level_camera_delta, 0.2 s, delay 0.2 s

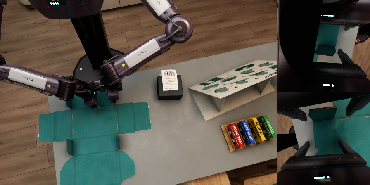R -205 1048 330, 25 96 9, 14 6 -99, 100. L -122 1014 331, -1 99 -10, -13 10 99, 100. Base. Camera 1075, 0 95 32, 100 0 0

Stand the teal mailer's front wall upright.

R495521506500500500500 L501503491500500500500 B500500500
